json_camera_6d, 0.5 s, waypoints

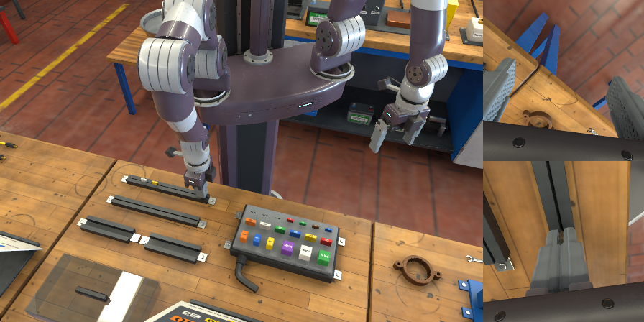R -119 93 1014, 0 67 74, 29 -71 64, 4. L 401 -50 905, 0 67 75, 96 -21 20, 94. Base. Camera 855, 0 -67 -74
{"right": {"position": [-0.119, 0.093, 1.014], "rotation": [-0.957, -0.215, 0.193, 0.289, -0.710, 0.642], "gripper": 0.004}, "left": {"position": [0.401, -0.050, 0.905], "rotation": [-0.289, -0.714, 0.638, 0.957, -0.214, 0.195], "gripper": 0.094}, "base": [0.000, 0.000, 0.000]}

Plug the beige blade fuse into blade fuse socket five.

{"right": {"position": [-0.091, 0.067, 0.966], "rotation": [-0.959, -0.214, 0.185, 0.283, -0.713, 0.641], "gripper": 0.000}, "left": {"position": [0.402, -0.050, 0.905], "rotation": [-0.289, -0.713, 0.639, 0.957, -0.214, 0.195], "gripper": 0.094}, "base": [0.000, 0.000, 0.000]}
